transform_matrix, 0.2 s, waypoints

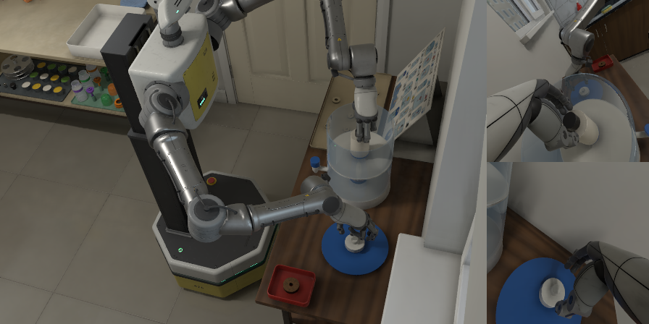R 698 -294 850, 2 0 -100, 100 0 2, 65, tips 12 10 134, 25 91 135, 7 92 136, -11 44 72. L 659 -41 1035, -1 1 -100, -34 94 2, 44, tips 14 -21 134, 25 -81 135, 7 -81 135, -11 -44 71. Base. Camera 867 -1248 2382, -30 57 -76, 94 32 -13
right matrix: -0.003 1.000 0.020 0.698 1.000 0.003 0.003 -0.294 0.003 0.020 -1.000 0.850; gripper: 0.065; thumb: 0.012 0.010 0.134; index: 0.025 0.091 0.135; middle: 0.007 0.092 0.136; ring: -0.011 0.044 0.072
left matrix: -0.941 -0.339 -0.011 0.659 -0.339 0.941 0.013 -0.041 0.006 0.016 -1.000 1.035; gripper: 0.044; thumb: 0.014 -0.021 0.134; index: 0.025 -0.081 0.135; middle: 0.007 -0.081 0.135; ring: -0.011 -0.044 0.071
base: 0.000 0.000 0.000

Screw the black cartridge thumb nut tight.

right matrix: 0.002 1.000 0.022 0.698 1.000 -0.002 0.001 -0.293 0.001 0.022 -1.000 0.850; gripper: 0.066
left matrix: -0.659 -0.752 -0.009 0.659 -0.752 0.659 0.005 -0.042 0.002 0.010 -1.000 1.036; index: 0.025 -0.080 0.135; middle: 0.007 -0.080 0.135; ring: -0.011 -0.043 0.071
base: 0.000 0.000 0.001
